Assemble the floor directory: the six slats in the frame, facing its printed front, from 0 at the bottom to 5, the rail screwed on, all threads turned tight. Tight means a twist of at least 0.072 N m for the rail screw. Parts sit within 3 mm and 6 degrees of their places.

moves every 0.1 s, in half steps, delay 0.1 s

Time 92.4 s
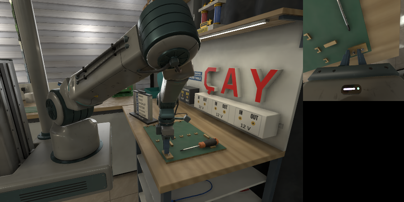C515 R515597394499600500503500400023e509490321

hold
hold
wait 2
R500476500500496500500e489488493
R499448504500492500500e477472491
R497420514500486500500e469458493
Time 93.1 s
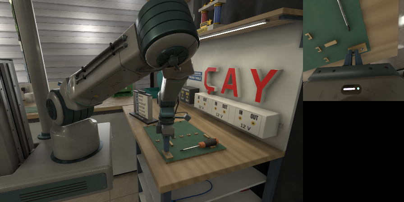C515 R516595394499600500505500400008e508489321

R494406525500478500500e471456502
R491402547500474500500e482460516
R488404563500472500500e495466534
R485410577500472500500e506474546
R484412582500472502500
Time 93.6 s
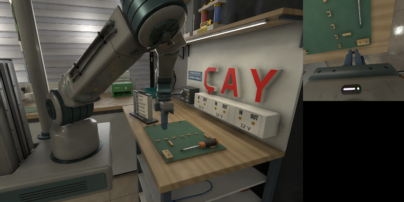C515 R514571404500600500525500403008e502479323

R484412582500468502500
R486414583500464500500
R484422589500462500500
R483430595500460500500
R481446602500460500500e529504589
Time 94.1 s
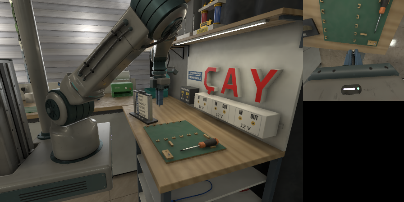C515 R510550426500600499552499415008e505474338

R480460608502458500500
R479478614502460500500
R478490616500460500500
R478498618500462500500
R478500618502462500500e513532618
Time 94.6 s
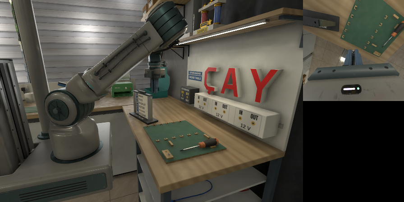C515 R505543454500600499579499439008e512476364

R478502618502464500500e505536616
R479504614500466500500e495536614
R482508600500470498500e490532600
R484512580502474498500e489528577
R491516551502480500500e493524550
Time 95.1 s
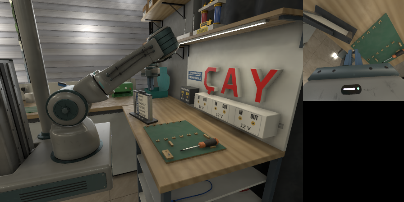C515 R500544482500600499594500465008e512484394

R496514528502488500500e498518526
R500512510
R499510504
R500506500500500500500
hold
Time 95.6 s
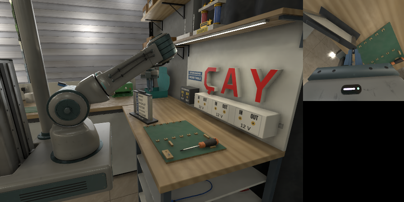C515 R499547488500600500596500472008e511488401

hold
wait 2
R500502500
R500504500
R498508500
R498510500
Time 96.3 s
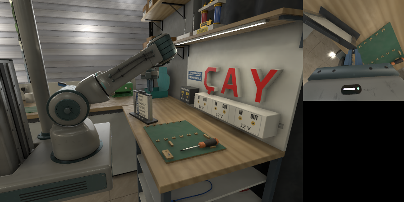C515 R499548488500600499596500472008e512489401

R500512500
R500512500
R500512500
R500510500
R500510500
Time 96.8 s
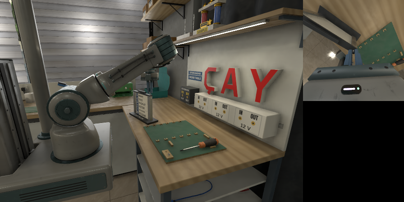C515 R498551488500600499596500472008e512490401

R500512500
R500512498
R500510498
R500510500
R500500500
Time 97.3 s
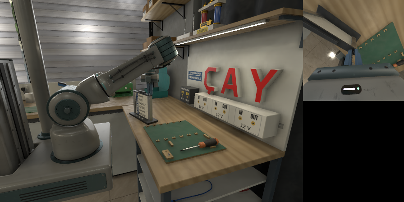C515 R499553488500600500596500472008e513491401

hold
hold
hold
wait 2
R500500498500544500500
R500500498500590500500
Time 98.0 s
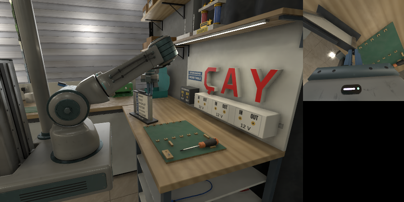C515 R499553488500600499596500472008e512490401

R500500498498614500500e482468500
R498500498498616500500
R498500498498616500500e479470501
R498500500500618498500
R498500500498618498500
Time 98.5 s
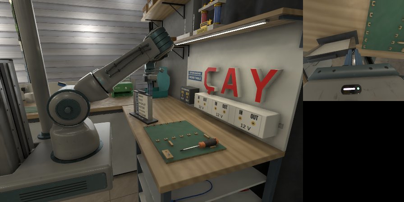C515 R499553488499600499538500407008e508483401

R498500500498616500500e472468504
R498500500500616500500
R498500500500616500500
R498500500500616500500e472472506
R498500500500616500500
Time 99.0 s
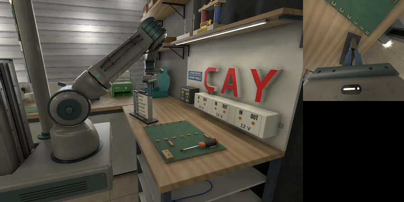C515 R499553488500600499441499420008e501474402

R498500500500616500500
R498500500500616500500
R498500500498616500500e469478510
R498500500500616500500
R498500500500616500500
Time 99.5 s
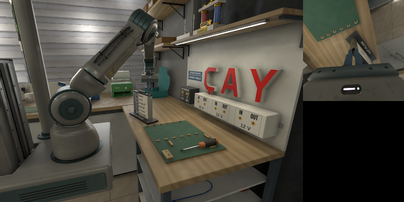C515 R499553487500600499400500508008e492467404

R498500500500616500500
R498500500500616500500e471486512
R498500500500616500500
R498500500500618500500
R498500500498618500500
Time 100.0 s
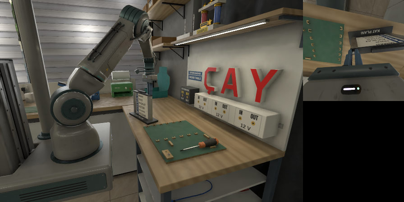C515 R499553488500600500455500589008e484463407

R498500500500616500500
R498500500500616500500e473490510
R498500500500616500500
R498500500500616500500
R498500500498616500500
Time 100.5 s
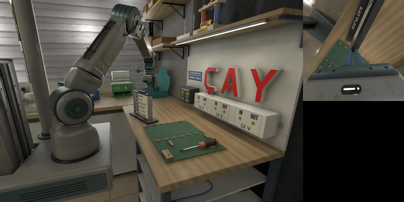C515 R499553488500600500553500585008e476460410

R498500500498602500510
R498500500500524500506
R500500498500440500500e521504490
R502500498500392500500
R502500498500382500500
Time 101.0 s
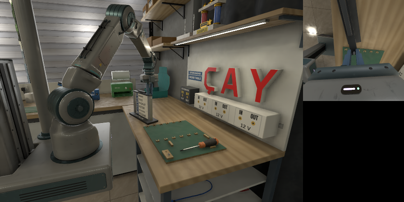C515 R498553488500600499583500556014e473459411

R500498500500380500500
R500498500500380502500
R502500500500382502500e536514487
R500502500500382502500
R500500498500382500500
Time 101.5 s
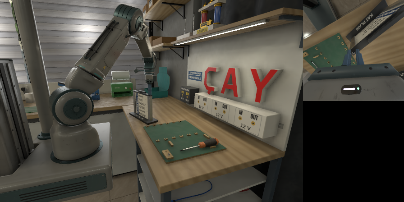C515 R499553488500600499494501600014e481461408

R500500500500382500500e534516487
R500500500500382500500
R500500500500382502500
R500500498500382502500
R500500498500382500500e538526488
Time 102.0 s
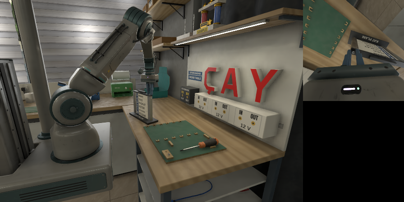C515 R499553488500600499411500546014e489465405

R500500500500382500500
R500500500500380500500
R500500500500380502500
R500500498500382502500e535530491
R500500498500382500500
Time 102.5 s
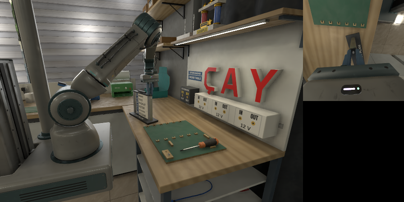C515 R498553488500600499416499446014e498472403

R500500500500382500500
R500500500500382500500e532536495
R500500500500382502500
R500500500500382502500
R500500500500382500500
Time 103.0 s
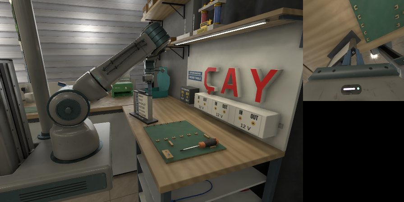C515 R498553488500600499503499400014e506480402

R498500500502382500500e525536497
R500500500500396500486
R502500498500474500500
R500500500500558500500
R500500500500608500500e482472500
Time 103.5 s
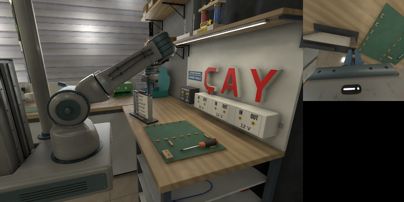C515 R498553488500600499575499433008e510487401

R500500500500620500500
R500500500500620500500
R500500500500618498500e472466504
R500500500498618498500
R500500500498620500500
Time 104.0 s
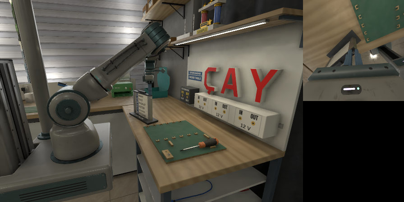C515 R498553488500600499485499401008e504479402

R500500500500620500500e470470506
R500500500500618500500
R498498500500618500500
R498498500498618500500e468472507
R498498500498618500500
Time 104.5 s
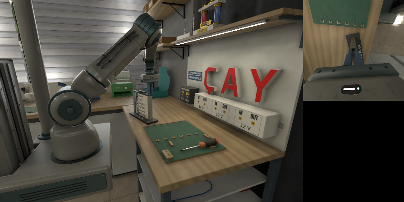C515 R499553488499600500407499463008e496471403

R498498500500618500500
R498498500500618498500
R498498500500618498500e469480510
R498498500498618500500
R498498500500618500500
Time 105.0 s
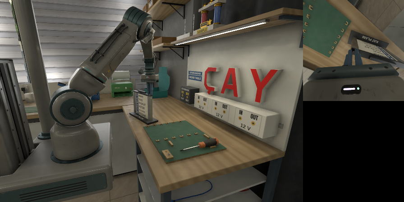C515 R499553488500600500421500561008e488465406

R498498500500618500500
R498498500500618500500
R498498500500618500500
R498498500500620500500e473490510
R498498500500620500500
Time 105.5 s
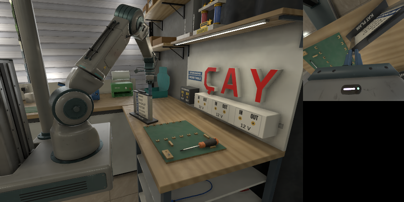C515 R499553488500600500512501599008e479461409

R498498500500618500500
R498498500498618500500
R498498502498610500500
R498498502500572500500
hold
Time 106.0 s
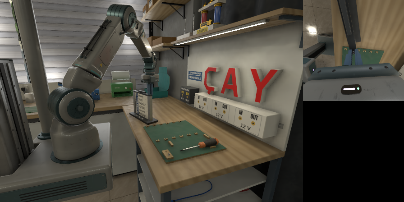C515 R499553487500600499591501541008e472459412

R498498502500504500500
R498498502500500500500
hold
hold
R498498502500452500510e516502491
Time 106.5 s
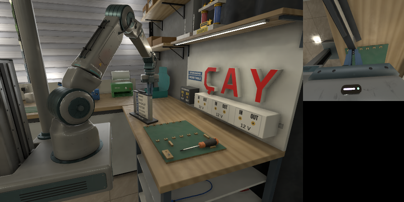C515 R499553487500600499596501528008e471458412

R498498502502406500506
R498498500502380500500
R500502498500380500500
R500500498500380500500
R502500500500382502500e536514486
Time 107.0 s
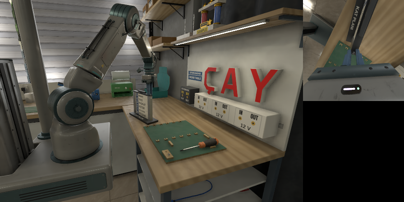C515 R498553488500600499545500590014e476459410

R502500498500382502500
R502500500500382500500
R498500500500382500500
R498500500500382500500e538518488
R500500498500382502500
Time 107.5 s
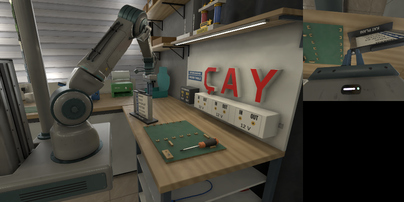C515 R498553488500600499446500584014e484462407

R502500498500382502500
R500500500500380500500
R500500500500380500500e535524489
R500500500500382500500
R502500498500382500500
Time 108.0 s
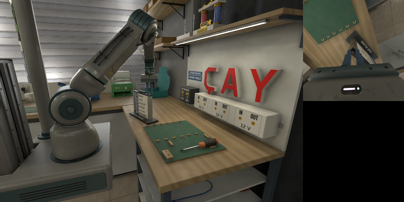C515 R498553488500600499400500495014e493468404

R500500500500382500500e533530491
R498500500500382502500
R502500500500382502500
R500500500500382500500e532532495
R500500498500382500500
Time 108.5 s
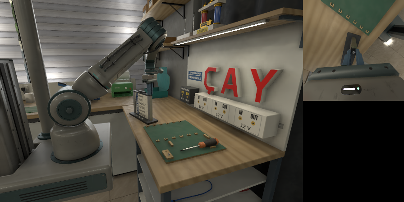C515 R499553488500600499453499412014e501475402

R500500498500382500500
R500500500500382500500
R498500500500380500500e527538498
R500500500500380502500
R502500500500396502486
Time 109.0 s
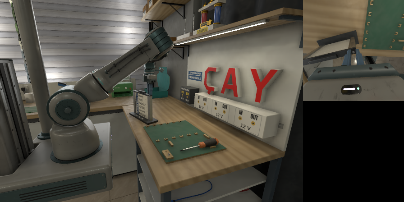C515 R498553488500600499553499415014e508483401

R500500500500474500500
R498500500500560500500e490484498
R498500498500608500500
R498500498500618500500
R498500500500620498500e475466503
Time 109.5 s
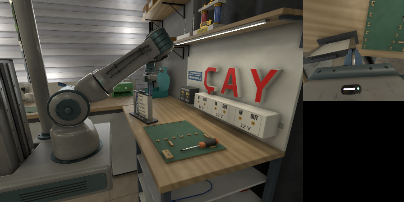C515 R499553488500600499537500407008e509484401

R498500500500620500500
R498500500500620500500
R498500500498620500500e470468506
R498500500498618500500
R498500500500618500500
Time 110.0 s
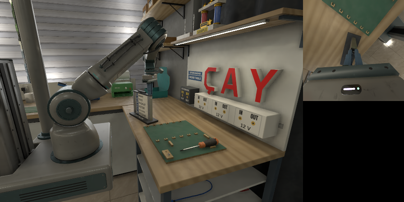C515 R499553487500600499438499422008e502475402

R498500500500618500500
R498500502500618500500e470476508
R498500502500618500500
R498500502500618500500
R498500502500618500500
